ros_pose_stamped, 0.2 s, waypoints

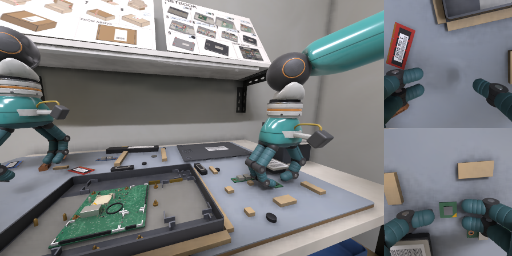R 457 -189 814, 1 1 -100, -24 97 0, 31, tips 0 -24 129, 12 23 131, -12 23 131. L 449 339 854, 0 -1 -100, -100 -1 0, 60, tips 0 40 138, 12 -38 139, -12 -37 139. Base. Head 0 8. Camera 189 0 975, 99 0 -14, 0 -100 0
right_pose: {position: {x: 0.4571, y: -0.1886, z: 0.8139}, orientation: {x: -0.122, y: 0.992, z: 0.002, w: 0.003}}
right_gripper: {position: 0.0306}
right_thumb: {thumb_x: 0.0000, thumb_y: -0.0243, thumb_z: 0.1293}
right_index: {index_x: 0.0115, index_y: 0.0234, index_z: 0.1306}
right_middle: {middle_x: -0.0115, middle_y: 0.0234, middle_z: 0.1306}
left_pose: {position: {x: 0.4488, y: 0.3385, z: 0.8542}, orientation: {x: 0.709, y: -0.705, z: 0.003, w: 0.002}}
left_gripper: {position: 0.0601}
left_thumb: {thumb_x: 0.0000, thumb_y: 0.0395, thumb_z: 0.1376}
left_index: {index_x: 0.0115, index_y: -0.0378, index_z: 0.1386}
left_middle: {middle_x: -0.0115, middle_y: -0.0375, middle_z: 0.1389}
base: {forward: 0.0000, left: 0.0000, turn_left: 0.000}
head: {pan: -0.002, tilt: 0.138}

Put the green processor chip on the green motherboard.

right_pose: {position: {x: 0.4571, y: -0.1886, z: 0.8059}, orientation: {x: -0.122, y: 0.992, z: 0.002, w: 0.003}}
right_thumb: {thumb_x: 0.0000, thumb_y: -0.0243, thumb_z: 0.1292}
right_index: {index_x: 0.0115, index_y: 0.0232, index_z: 0.1303}
right_middle: {middle_x: -0.0115, middle_y: 0.0232, middle_z: 0.1303}
left_pose: {position: {x: 0.4488, y: 0.3386, z: 0.8542}, orientation: {x: 0.709, y: -0.705, z: 0.003, w: 0.002}}
left_thumb: {thumb_x: 0.0000, thumb_y: 0.0399, thumb_z: 0.1384}
left_index: {index_x: 0.0115, index_y: -0.0379, index_z: 0.1388}
left_middle: {middle_x: -0.0115, middle_y: -0.0378, middle_z: 0.1390}
